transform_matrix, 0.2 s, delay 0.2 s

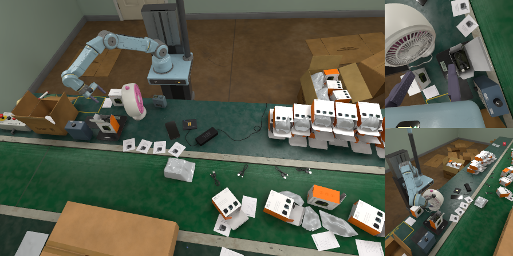R 596 -280 283, 12 54 -83, 98 -22 0, 72. Base. Camera 1488 549 1312, -56 -16 -81, -13 99 -10
matrix: 0.186 0.975 0.119 0.596 0.813 -0.220 0.539 -0.280 0.552 -0.003 -0.834 0.283; gripper: 0.072
base: 0.000 0.000 0.000

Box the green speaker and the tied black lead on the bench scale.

done
